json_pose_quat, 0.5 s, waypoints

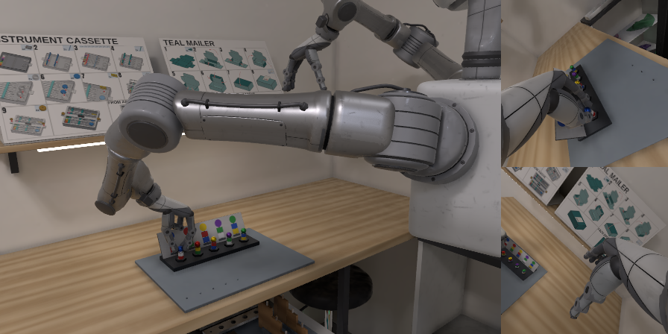R 545 -139 452, 0 0 -100, 100 0 0, 104, tips 9 -10 133, 25 112 135, 7 113 135, -11 113 131. L 659 240 62, -1 0 -100, 19 98 0, 9, tips 16 -38 135, 26 -63 136, 7 -63 135, -11 -46 60. Base. Camera -158 824 497, 67 -70 -23, -73 -69 -2
{"right": {"position": [0.545, -0.139, 0.452], "rotation": [0.001, -0.707, -0.707, 0.001], "gripper": 0.104, "thumb": [0.009, -0.010, 0.133], "index": [0.025, 0.112, 0.135], "middle": [0.007, 0.113, 0.135], "ring": [-0.011, 0.113, 0.131]}, "left": {"position": [0.659, 0.240, 0.062], "rotation": [0.004, -0.097, -0.995, 0.000], "gripper": 0.009, "thumb": [0.016, -0.038, 0.135], "index": [0.026, -0.063, 0.136], "middle": [0.007, -0.063, 0.135], "ring": [-0.011, -0.046, 0.060]}, "base": [0.000, 0.000, 0.000]}

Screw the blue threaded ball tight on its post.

{"right": {"position": [0.544, -0.138, 0.452]}, "left": {"position": [0.659, 0.239, 0.062], "rotation": [0.002, 0.359, -0.933, -0.002], "gripper": 0.019, "thumb": [0.015, -0.033, 0.134], "index": [0.026, -0.068, 0.135], "middle": [0.007, -0.069, 0.135]}}
